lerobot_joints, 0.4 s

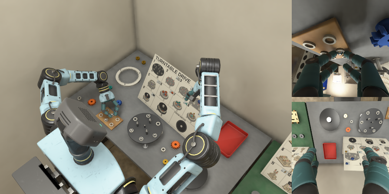R joints 123 16 -112 58 -57 98 128, 553 -118 379, 0 0 -100, 0 100 0, 112, tips 19 -66 131, 19 66 131, -19 66 131, -19 -66 131. L joints 79 68 -115 78 138 -73 147, 387 328 36, -26 -63 -73, 93 -38 0, 14, tips 18 15 131, 19 -16 131, -19 -15 131, -19 14 131. Torso joints 676. Base. Camera -69 -455 1310, 42 45 -79, 70 -71 -4
{"right_j1.pos": 123.3, "right_j2.pos": 15.8, "right_j3.pos": -111.8, "right_j4.pos": 58.0, "right_j5.pos": -57.0, "right_j6.pos": 97.7, "right_j7.pos": 128.3, "right_grip.pos": 100, "right_thumb_x.pos": 18.6, "right_thumb_y.pos": -65.8, "right_thumb_z.pos": 131.2, "right_index_x.pos": 18.6, "right_index_y.pos": 65.7, "right_index_z.pos": 131.2, "right_middle_x.pos": -18.6, "right_middle_y.pos": 65.7, "right_middle_z.pos": 131.2, "right_ring_x.pos": -18.6, "right_ring_y.pos": -65.7, "right_ring_z.pos": 131.2, "left_j1.pos": 79.2, "left_j2.pos": 68.5, "left_j3.pos": -114.6, "left_j4.pos": 78.2, "left_j5.pos": 137.6, "left_j6.pos": -72.9, "left_j7.pos": 147.1, "left_grip.pos": 13, "left_thumb_x.pos": 18.1, "left_thumb_y.pos": 14.8, "left_thumb_z.pos": 130.7, "left_index_x.pos": 18.6, "left_index_y.pos": -15.6, "left_index_z.pos": 130.6, "left_middle_x.pos": -18.6, "left_middle_y.pos": -15.0, "left_middle_z.pos": 130.6, "left_ring_x.pos": -18.6, "left_ring_y.pos": 14.5, "left_ring_z.pos": 130.6, "t1.pos": 676.3, "forward.pos": 0.0, "left.pos": 0.0, "turn_left.pos": 0.0}

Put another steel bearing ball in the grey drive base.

{"right_j1.pos": 123.3, "right_j2.pos": 15.6, "right_j3.pos": -111.8, "right_j4.pos": 57.7, "right_j5.pos": -57.0, "right_j6.pos": 97.8, "right_j7.pos": 128.2, "right_grip.pos": 100, "right_thumb_x.pos": 18.6, "right_thumb_y.pos": -65.8, "right_thumb_z.pos": 131.2, "right_index_x.pos": 18.6, "right_index_y.pos": 65.7, "right_index_z.pos": 131.2, "right_middle_x.pos": -18.6, "right_middle_y.pos": 65.7, "right_middle_z.pos": 131.2, "right_ring_x.pos": -18.6, "right_ring_y.pos": -65.7, "right_ring_z.pos": 131.2, "left_j1.pos": 79.0, "left_j2.pos": 68.3, "left_j3.pos": -114.7, "left_j4.pos": 78.0, "left_j5.pos": 137.7, "left_j6.pos": -72.7, "left_j7.pos": 146.7, "left_grip.pos": 8, "left_thumb_x.pos": 18.4, "left_thumb_y.pos": 8.4, "left_thumb_z.pos": 131.3, "left_index_x.pos": 18.6, "left_index_y.pos": -16.6, "left_index_z.pos": 130.9, "left_middle_x.pos": -18.6, "left_middle_y.pos": -11.0, "left_middle_z.pos": 130.6, "left_ring_x.pos": -18.6, "left_ring_y.pos": 10.4, "left_ring_z.pos": 130.6, "t1.pos": 675.9, "forward.pos": 0.0, "left.pos": 0.0, "turn_left.pos": 0.0}
